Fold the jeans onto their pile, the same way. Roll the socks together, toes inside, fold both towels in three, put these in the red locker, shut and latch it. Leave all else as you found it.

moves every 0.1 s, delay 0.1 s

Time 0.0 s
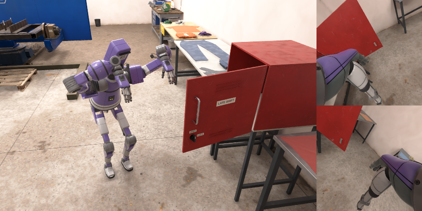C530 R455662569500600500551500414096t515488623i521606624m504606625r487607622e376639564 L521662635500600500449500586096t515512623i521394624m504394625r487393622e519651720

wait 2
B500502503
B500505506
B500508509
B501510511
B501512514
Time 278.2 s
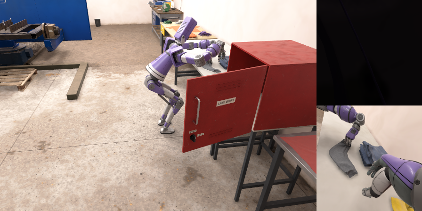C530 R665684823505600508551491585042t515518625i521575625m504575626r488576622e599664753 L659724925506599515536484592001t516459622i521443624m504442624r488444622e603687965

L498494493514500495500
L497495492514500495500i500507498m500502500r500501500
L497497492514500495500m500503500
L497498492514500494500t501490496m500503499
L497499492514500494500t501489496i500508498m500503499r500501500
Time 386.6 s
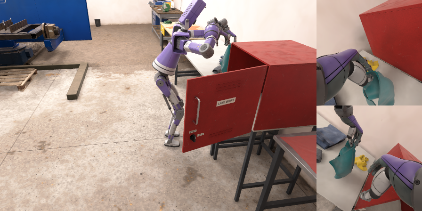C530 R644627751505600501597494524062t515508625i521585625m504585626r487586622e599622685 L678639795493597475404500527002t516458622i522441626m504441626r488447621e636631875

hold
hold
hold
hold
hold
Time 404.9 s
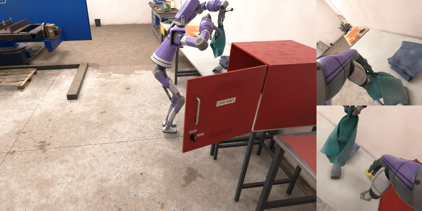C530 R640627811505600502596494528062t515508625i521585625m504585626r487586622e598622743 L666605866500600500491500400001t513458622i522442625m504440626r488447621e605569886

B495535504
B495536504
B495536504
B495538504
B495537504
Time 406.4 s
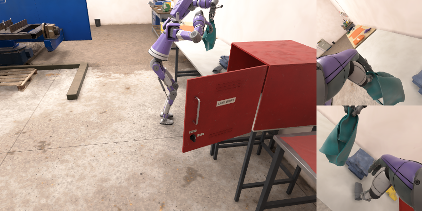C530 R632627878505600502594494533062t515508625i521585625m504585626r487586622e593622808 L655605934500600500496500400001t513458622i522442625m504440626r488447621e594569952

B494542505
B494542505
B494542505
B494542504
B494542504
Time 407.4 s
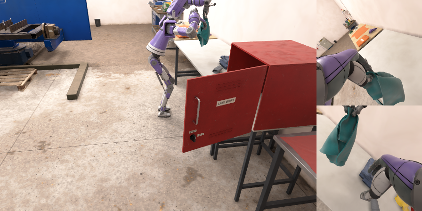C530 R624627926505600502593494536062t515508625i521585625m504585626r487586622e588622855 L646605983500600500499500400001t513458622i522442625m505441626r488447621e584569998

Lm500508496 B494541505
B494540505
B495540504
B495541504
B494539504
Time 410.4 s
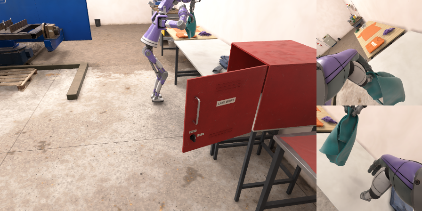C530 R602627999505600503590494543062t515508625i521585625m504585626r487586622e571622956 L618605999500600500507500400001t513458622i522443625m504441626r488448621e556569999

B498514501
B498512501
B499510501
B499509501
B499508501
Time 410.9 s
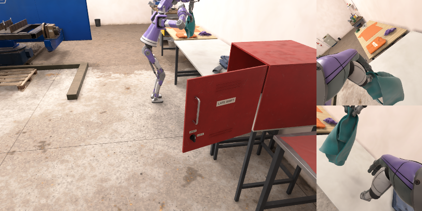C530 R600627999505600503590494544062t515508625i521585625m504585626r487586622e570622963 L617605999500600500507500400001t513458622i522443625m504441626r488448621e554569999

B499506501
B499505501
B500504500
hold
hold
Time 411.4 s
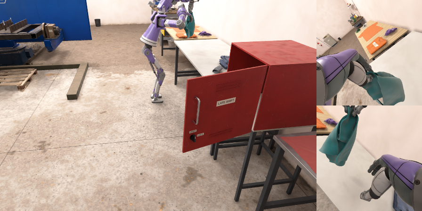C530 R599627999505600502590494544062t515508625i521585625m504585626r487586622e569622965 L616605999500600500508500400001t513458622i522443625m504441626r488448621e553569999

hold
hold
hold
hold
hold
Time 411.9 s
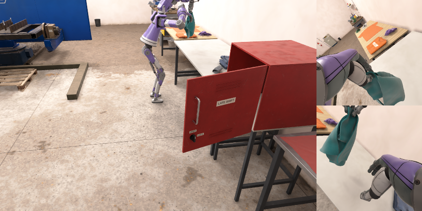C530 R599627999505600503590494544062t515508625i521585625m504585626r487586622e569622965 L616605999500600500508500400001t513458622i522443625m504441626r488448621e553569999

hold
hold
hold
hold
hold
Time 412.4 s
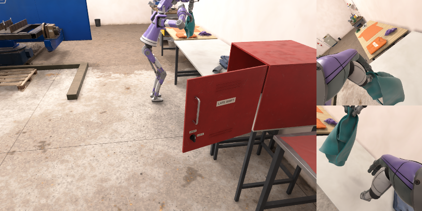C530 R599627999505600503590494544062t515508625i521585625m504585626r487586622e569622965 L616605999500600500508500400001t513458622i522443625m504441626r488448621e553569999

hold
hold
hold
hold
hold
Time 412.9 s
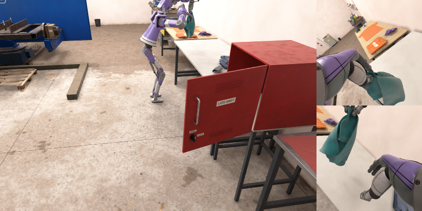C530 R599627999505600503590494544062t515508625i521585625m504585626r487586622e569622965 L616605999500600500508500400001t513458622i522443625m504441626r488448621e553569999

hold
hold
hold
hold
hold
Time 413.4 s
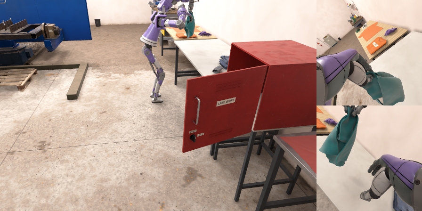C530 R599627999505600503590494544062t515508625i521585625m504585626r487586622e569622965 L616605999500600500508500400001t513458622i522443625m504441626r488448621e553569999

hold
hold
hold
hold
hold
hold
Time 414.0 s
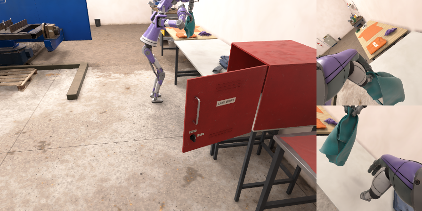C530 R599627999505600503590494544062t515508625i521585625m504585626r487586622e569622965 L616605999500600500508500400001t513458622i522443625m504441626r488448621e553569999

hold
hold
R499501506503503501500 L501502507
R498502513505506502500 L502505514e502500516
R498504520507508502500 L504507521e504502523
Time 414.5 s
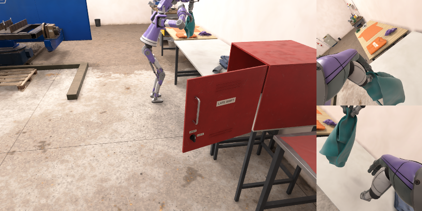C530 R599627999504600506592494540062t515508625i521585625m504585626r487586622e571623967 L616606999500600500508500400001t513458622i522443625m504441626r488448621e553569999

R498505524509509502500 L505508525e504503526
R498506525510510503500 L504508526e504504526
R497507524511511503500 L504507524e503505524
R498508525511511503500i500499500 L504507523
R499508525510510503500 L504507522
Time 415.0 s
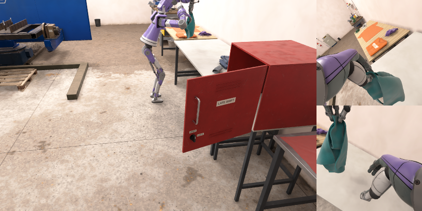C530 R598630999502597524598493520062t515508625i521585625m504585626r487586622e577624974 L619610999500600500508500400001t513458622i522443625m504441626r488448621e555571999

R499509526510511503500 L503507521
R499509526510511503500r500499500 L503506520
R500509525510511503500t500501500 L503506519
R501510525510510503500e509501515 L503506517
R501512525511510503500e507499514 L503505516
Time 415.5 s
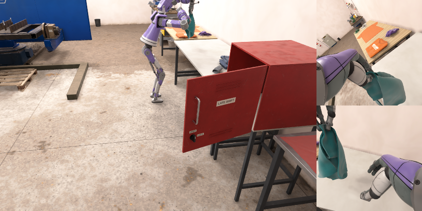C530 R598635999503591541600497500061t515509625i521585625m504585626r487585622e584626984 L621614999500600500508500400001t513458622i522443625m504441626r488448621e555572999

R501512526511511503500t500499500e509502517 L503504515e502507514
R501512526510511503500t500501500m500499500 L502504514
R502512527510511503500 L502505513
R502512526510511503500t500501500 L502504511
R501513525510511503500t500499500 L502503510
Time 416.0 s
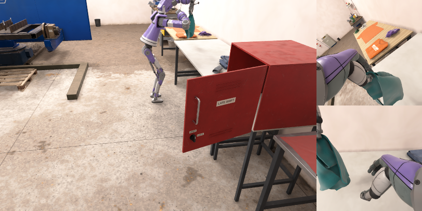C530 R599641999508582556598505480060t515509625i521585625m504584626r487585622e589630996 L622616999500600500508500400001t513458622i522443625m504441626r488448621e556574999

R502513526510511502500t500501500i500499500 L502502508
R502514527510510503500 L501502507
R503515527511510503500t500501500 L501502506
R503515527511511503500t500499500r500499500e502515526 L501501505
R503514526510511503500t500500499e502513527 L500501504
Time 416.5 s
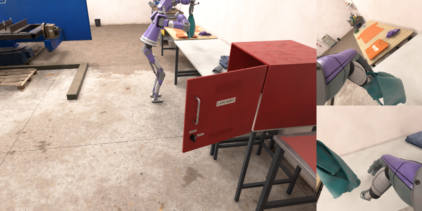C530 R601648999516571569592516463059t515510625i521584625m504584626r487585622e591639999 L623617999500600500508500400001t513458622i522443625m504441626r488448621e556575999

R503514526509510502500t500500499e500514527
R505516527507507502500t500501500e499514525 L500500501
R506515527504504501500e498509522
R506514523
R506509517
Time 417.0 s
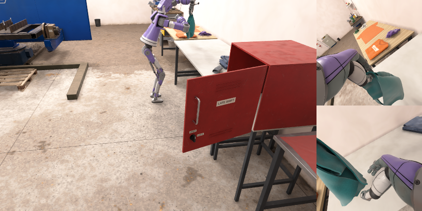C530 R604656999522564574586522455059t515510624i521584625m504584626r487584622e591644999 L623617999500600500508500400001t513458622i522443625m504441626r488448621e555575999

R503506508 L500501500
R501501502
R500500500
hold
hold
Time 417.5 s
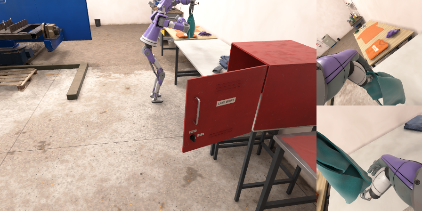C530 R605657999522564574586522455058t515511624i521584625m504584626r487584622e591645999 L623618999500600500508500400001t513458622i522443625m504441626r488448621e556575999

hold
hold
hold
hold
hold
